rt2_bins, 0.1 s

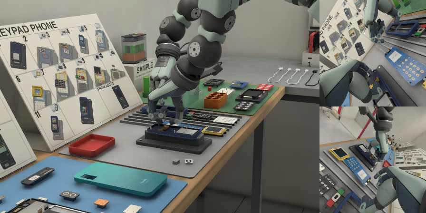R 531 -74 53, -10 0 -99, -1 100 0, 35, tips 13 7 93, 13 72 94, 5 36 62, -8 33 55. L 479 53 37, 0 1 -100, -100 1 0, 9, tips 14 -24 90, 15 -55 92, 5 -36 63, -8 -34 56. Base. Camera 62 909 354, 43 -86 -28, -90 -44 -2

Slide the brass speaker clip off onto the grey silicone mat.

0 128 128 128 128 128 128 144 128 128 128 128 128 128 128 128 128 128 128 128 129 128 126 128 128 130 227 128 128 128 128 128 128 128 128 128 128 128 128 128 128 128
